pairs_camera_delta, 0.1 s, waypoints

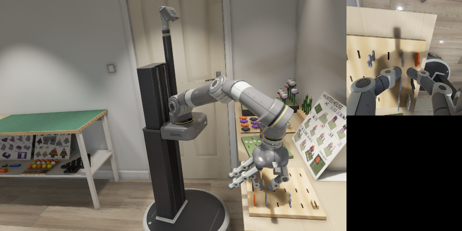R 330 248 902, 6 89 45, -98 -2 18, 9, tips 0 -17 176, 30 125 157, 0 15 178, -30 123 159. Base. Camera 649, -12 -94 -31

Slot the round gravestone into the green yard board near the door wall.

position x=+0 y=+10 z=-1 rotation rx=-0.8 ry=+1.4 rz=+0.3 grip=-1 thumb thumb_x=+0 thumb_y=+1 thumb_z=+0 index index_x=+0 index_y=+0 index_z=+0 middle middle_x=+0 middle_y=+0 middle_z=+0 ring ring_x=+0 ring_y=+2 ring_z=-2 | base forward=+0 left=+0 turn_left=+0.0
